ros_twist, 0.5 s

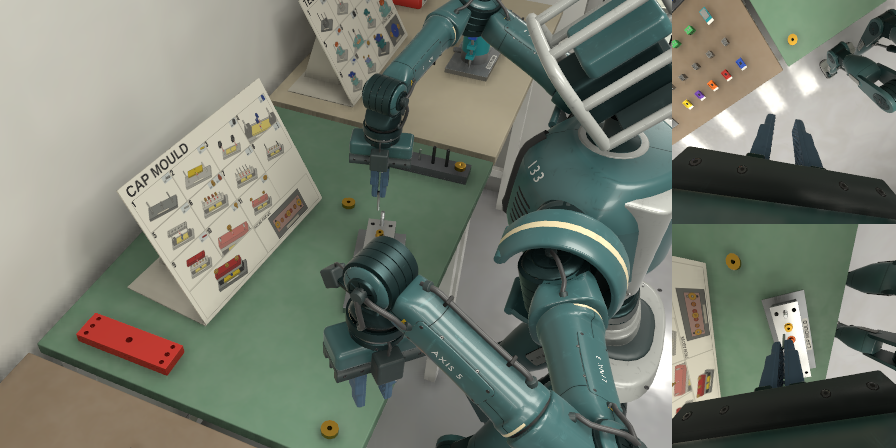R 399 -27 176, 0 -1 -100, -97 -25 0, 4. L 220 479 301, 0 0 -100, -72 -70 0, 24. Base. Camera 61 967 1046, 29 -68 -68, -92 -40 1

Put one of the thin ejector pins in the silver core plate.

right_twist: {linear: {x: -0.058, y: 0.168, z: -0.056}, angular: {x: 0.00, y: 0.00, z: 0.00}}
right_gripper: {position: 0.000}
left_twist: {linear: {x: 0.000, y: 0.000, z: 0.000}, angular: {x: 0.00, y: 0.00, z: 0.00}}
left_gripper: {position: 0.024}
cmd_vel: {linear: {x: 0.000, y: 0.000}, angular: {z: 0.000}}
